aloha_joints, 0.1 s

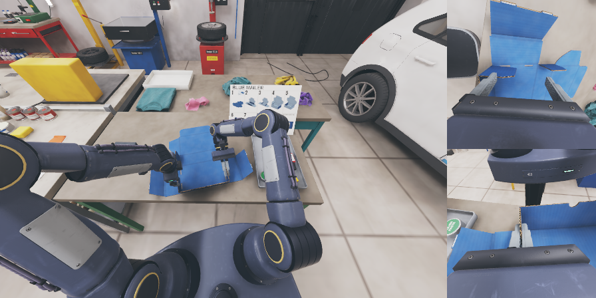R joints 1 67 14 70 -16 102 26, 404 -118 937, -81 0 -58, -1 100 1, 2. L joints -16 27 3 121 -56 32 -26, 436 117 989, 32 0 -95, 95 1 32, 105. Torso joints 580. Base. Camera 47 -17 1589, 61 -14 -78, -23 -97 0
[-0.279, 0.472, 0.060, 2.110, -0.974, 0.557, -0.451, 0.95, 0.025, 1.170, 0.242, 1.219, -0.272, 1.778, 0.453, 0.02, 0.580, 0.000, 0.000, 0.000]

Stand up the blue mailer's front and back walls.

[-0.289, 0.478, 0.044, 2.116, -0.999, 0.541, -0.417, 0.97, 0.030, 1.173, 0.250, 1.226, -0.284, 1.772, 0.462, 0.29, 0.579, 0.000, 0.000, 0.000]
